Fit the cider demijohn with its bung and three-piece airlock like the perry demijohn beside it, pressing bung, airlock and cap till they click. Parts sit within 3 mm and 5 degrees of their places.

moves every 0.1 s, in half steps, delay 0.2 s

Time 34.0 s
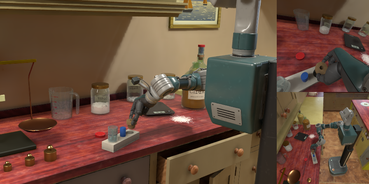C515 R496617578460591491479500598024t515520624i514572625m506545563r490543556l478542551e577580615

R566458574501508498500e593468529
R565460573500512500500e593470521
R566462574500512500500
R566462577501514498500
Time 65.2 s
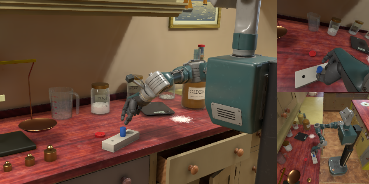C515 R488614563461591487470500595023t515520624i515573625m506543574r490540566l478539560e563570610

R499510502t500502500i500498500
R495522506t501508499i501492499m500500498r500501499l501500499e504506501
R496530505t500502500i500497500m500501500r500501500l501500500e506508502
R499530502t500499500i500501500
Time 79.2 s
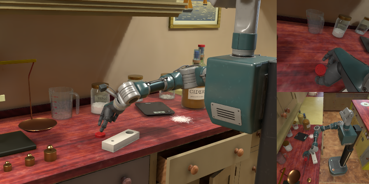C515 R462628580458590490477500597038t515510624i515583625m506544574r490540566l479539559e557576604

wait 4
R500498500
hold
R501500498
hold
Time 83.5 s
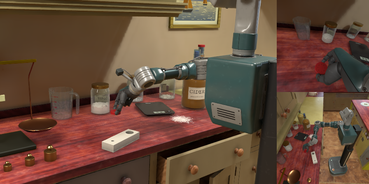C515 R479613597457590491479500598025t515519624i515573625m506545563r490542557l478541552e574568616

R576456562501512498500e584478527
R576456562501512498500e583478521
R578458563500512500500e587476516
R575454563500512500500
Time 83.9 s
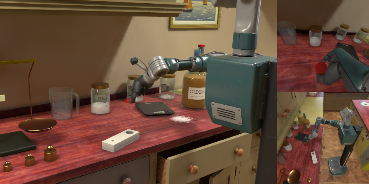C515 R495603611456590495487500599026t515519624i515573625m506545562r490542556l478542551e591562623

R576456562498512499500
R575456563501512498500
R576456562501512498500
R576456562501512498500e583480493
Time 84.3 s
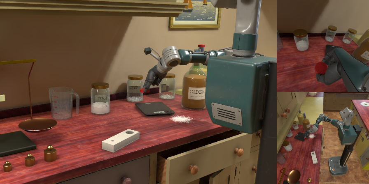C515 R511594624456590498496500600026t515519624i515573625m506545562r490542556l478542551e609557626

R576456562500512500500e577478488
R576456562500512500500
R576456562500512500500
R576454562501512498500
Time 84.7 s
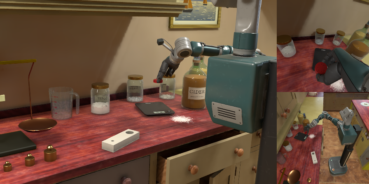C515 R530584640456590502506500600026t515519624i515573625m506545562r490542556l478542551e630553624

R576456562501512498500
R576454562500512500500
R576454562500512500500
R575454560500512500500e542490480
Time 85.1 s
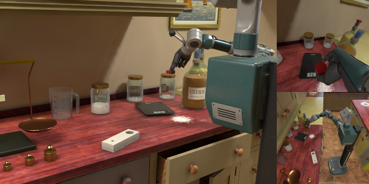C515 R544576652456590506513500599026t515519624i515573625m506545562r490542556l478542551e640552621

R575456560501514498500
R576456562501514498500
R576456562500512500500
R576454559500512500500
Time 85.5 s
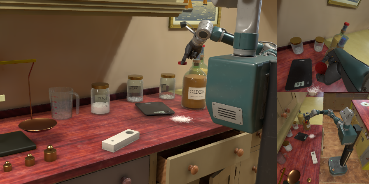C515 R560566666457590510522500597026t515519624i515573625m506545562r490542556l478542551e649551617

R576456559500512500500
R575456560501512498500
R573456559501510498500t502515498r500501499
R568458555500508500500
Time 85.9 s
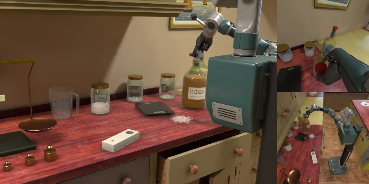C515 R576557680458590513531500595026t515519624i515573625m506545562r490542556l478542551e653551614

R559464545502506501500
R546472535
R525484517
R507492503
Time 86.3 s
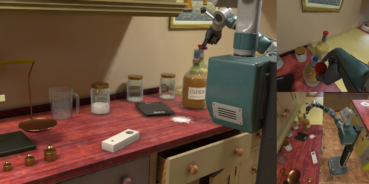C515 R591549692459590516536500593026t516518625i515573625m506545562r490543556l478542551e654549614

R498498496
hold
hold
hold
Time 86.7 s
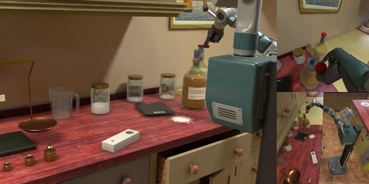C515 R592548693459590516536500593026t516518625i515573625m506545562r490543556l478542551e654549614

hold
R499498494
hold
R499498494
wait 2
R482500519e482488509
R464502541498500499500
R457504547
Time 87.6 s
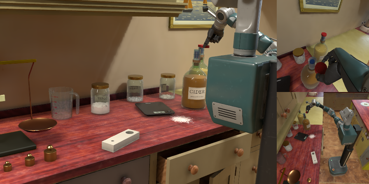C515 R592548693459590516536499593026t516518625i515573625m506545562r490543556l478542551e654549614

R464508538500500500500
R481510521t500515497
R495510506502500501500
R500506497
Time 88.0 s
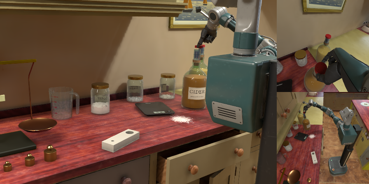C515 R585550702459590515535500593026t516518625i515573625m506545562r490543556l478542551e645546618

hold
hold
hold
hold
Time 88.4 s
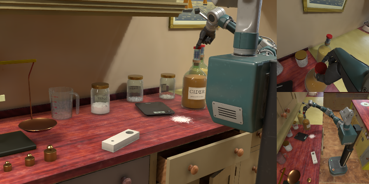C515 R584551704459590516536500593026t516519625i515573625m506545562r490543556l478542551e644547618

hold
R501500496
R501502496
R500506497
R500508497
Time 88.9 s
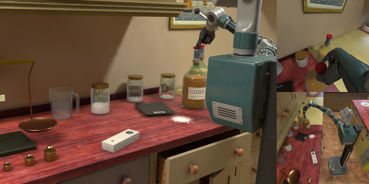C515 R584551704459590516536500593026t516519625i515573625m506545562r490543556l478542551e644547619

R501510496
R501510496
R501510496
R498510496
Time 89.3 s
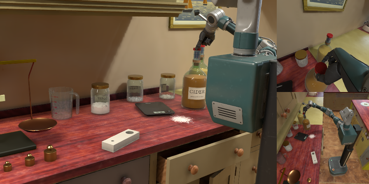C515 R584553704459590516536500593026t515519625i515573625m506545562r490543556l478542551e645548618

R500498497500500500500
hold
hold
hold
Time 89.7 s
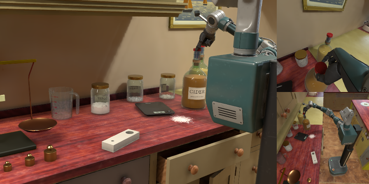C515 R584554704458590516536500593026t516519624i515573625m506545562r490543556l478542551e645548618

hold
hold
Rt500513497i502486497
R498498496t500506499i501494499
R498496496t500499500i500501500
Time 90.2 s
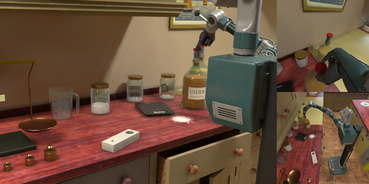C515 R584554704459590516536500593026t516519624i515573625m506545562r490543556l478542551e645548618

R498494496
R501484496t501499500i500502500
R501474493t500498500i500502500
R497474485500500500500t500496500i500504500
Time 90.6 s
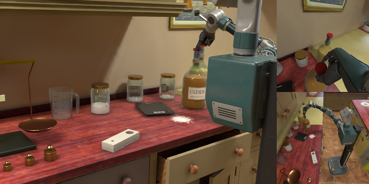C515 R584553704459590516536500593029t515517624i515575626m506545562r490543556l478542551e645548618

R493482477i500505500m500499505r500498504l500499502
R491492467m500498507l501498505
R489498463i500502500m500499508r500498507l500499504
R490504468m500500506
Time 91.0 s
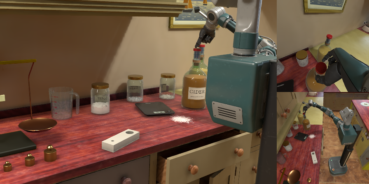C515 R583549701459590516536500593034t515513624i515580626m506545565r490542558l478541552e644547618

R494510479m500500505r500500504l500500502
R498518490r500500502
R499524494t500501500r500500502
R500530497r500500502l500500502
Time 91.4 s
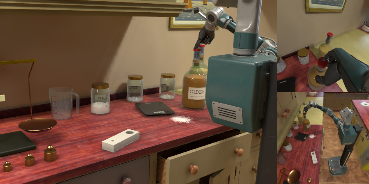C515 R581551696459590516536500593034t515513624i515580626m506544573r490541564l478540556e647548618

R498540499i499499500
R499546502i498498500
R497548503
R498546506i497496501
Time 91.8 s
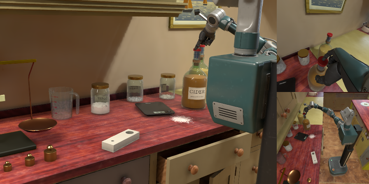C515 R581552695458589519535497593035t516513624i518583625m506544574r490541566l478540559e649549617

R497542507i497495501l501499501
R497526507i496495501
R495508506i496495500
R495502503i496496500
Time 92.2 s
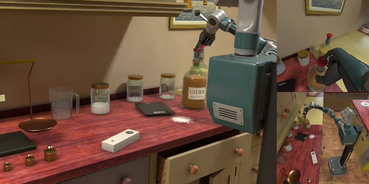C515 R582552695458588520535496593034t516514624i518581626m506544574r490541566l479539559e649549616

R497500497i495497500
hold
R498502493i497499500
hold
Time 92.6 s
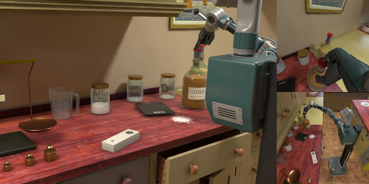C515 R581551696459589517535498594033t515514624i514579626m506544574r490541566l479539560e647549617

Ri499499499
R502502494
R502490494i500499499
R502474494
R503456484i501500500
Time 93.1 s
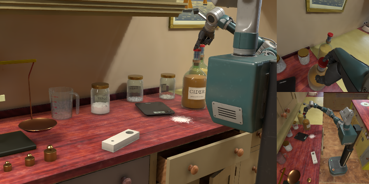C515 R581551696459590516535499594033t515514624i513580625m506544574r490541566l479539560e647548617

R505448468i501501501
R511452439e519488489
R518464414i501501500
R521476404
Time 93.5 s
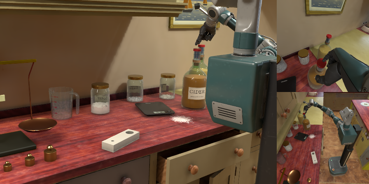C515 R582544693459590516535500593033t515514624i514579625m506544574r490541566l479539560e646546618

R520484408
R514490429
R510494449
R503496471
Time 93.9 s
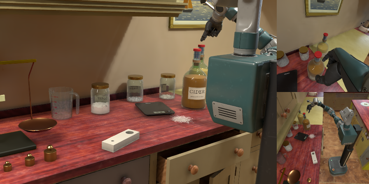C515 R585538675458590516536500593033t515514624i515580625m506544574r490541566l479539560e653546614

R502498488
hold
hold
hold
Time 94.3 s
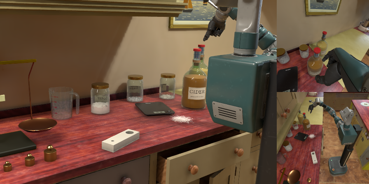C515 R587538669458590515535500594033t515514624i515580625m506544574r490541566l479539560e655547613

hold
hold
hold
hold
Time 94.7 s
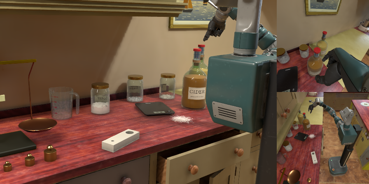C515 R587538669458590515535501594033t515514624i515580625m506544574r490541566l479539560e655547613

hold
hold
hold
hold
